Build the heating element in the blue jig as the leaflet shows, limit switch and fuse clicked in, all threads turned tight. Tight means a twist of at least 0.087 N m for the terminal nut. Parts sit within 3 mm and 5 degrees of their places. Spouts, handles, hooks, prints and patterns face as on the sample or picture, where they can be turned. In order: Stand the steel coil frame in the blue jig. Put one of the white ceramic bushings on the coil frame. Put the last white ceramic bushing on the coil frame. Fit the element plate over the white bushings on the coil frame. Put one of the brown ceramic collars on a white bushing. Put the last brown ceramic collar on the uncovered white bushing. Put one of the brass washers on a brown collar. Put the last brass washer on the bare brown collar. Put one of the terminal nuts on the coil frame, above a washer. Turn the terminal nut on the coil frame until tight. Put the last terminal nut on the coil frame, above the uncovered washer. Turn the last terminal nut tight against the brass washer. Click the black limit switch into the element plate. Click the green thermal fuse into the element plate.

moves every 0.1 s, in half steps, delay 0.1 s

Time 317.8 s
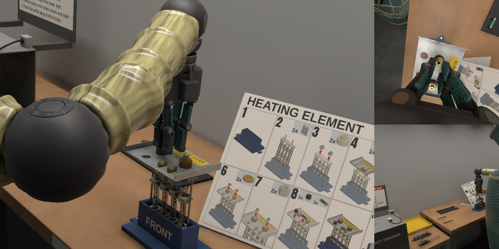C520 R502606527499600499567501575017e470567414

R505500515501400498500e507504516
R502498515501400498500e507502519
R501498517501398498500e507502519
R498502518501396498500e504504512
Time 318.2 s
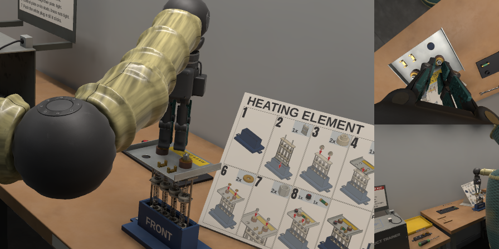C520 R503606530500600499507501600017e471568417

R496500514501410498500e504500512
R494498510500430500500e504500509
R495498509500456500500e504500509
R497502505500482500484
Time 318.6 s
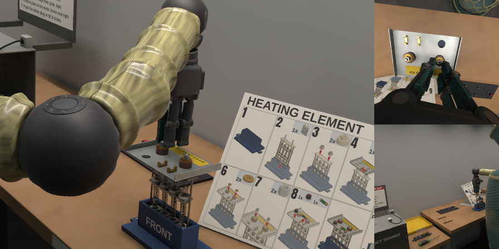C520 R503606533500600499446501584016e472568419

hold
hold
hold
hold
R499498497500518500500
